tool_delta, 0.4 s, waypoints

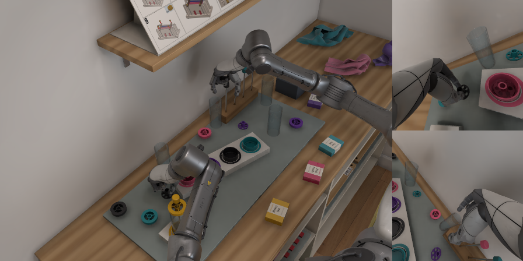R 54 869 1102, 0 100 0, -94 0 33, 43, tips 12 10 134, 17 91 135, 7 47 80, -11 43 71. L -161 1010 772, 0 100 0, 94 0 -34, 3, tips 16 -36 134, 18 -62 135, 7 -49 68, -11 -47 60. Base. Camera 1084, -4 69 72, 100 6 0

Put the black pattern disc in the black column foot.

R500500500500500500499t500500500i500500500m500500500r500500500 L621576458500500521498t501487496i502511496m500501500r500500500 B500500500
